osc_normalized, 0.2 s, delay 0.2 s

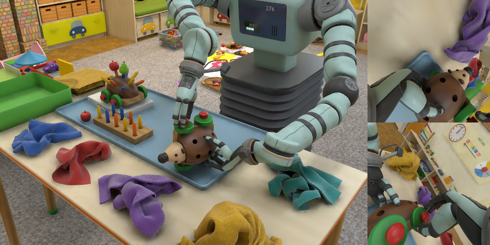R 648 102 164, 4 -8 -100, 95 31 2, 35, tips 12 16 104, 20 63 105, 5 63 105. L 626 156 87, 10 -98 19, -2 19 98, 34, tips 14 -7 104, 14 -69 105, 6 -38 53. Base. Camera 1278 658 609, -66 -58 -47, -66 75 -1

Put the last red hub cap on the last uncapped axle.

[0.001, 0.001, 0.080, 0.000, 0.000, 0.000, 0.13, 0.000, 0.000, 0.000, 0.000, 0.000, 0.000, 0.000, 0.000, 0.000, 0.000, 0.000, 0.000, 0.000, 0.000, 0.000, 0.54, 0.000, 0.000, 0.000, 0.000, 0.000, 0.000, 0.000, 0.000, 0.000, 0.000, 0.000, 0.000]
